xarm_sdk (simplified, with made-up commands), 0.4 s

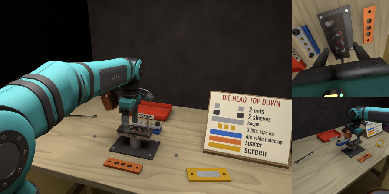R 475 -180 106, -1 0 -100, -90 43 1, 74. Base. Camera -254 -149 519, 92 -11 -38, -12 -99 0
arm.set_servo_cartesian([474.9, -179.9, 106.4, 179.5, -0.1, -115.7])
arm.set_gripper_position(573)
base.move(0.0, 0.0, 0.0)

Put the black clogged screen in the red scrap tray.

arm.set_servo_cartesian([476.6, -180.6, 87.1, 179.7, -0.1, -115.6])
base.move(0.2, 0.1, 0.0)
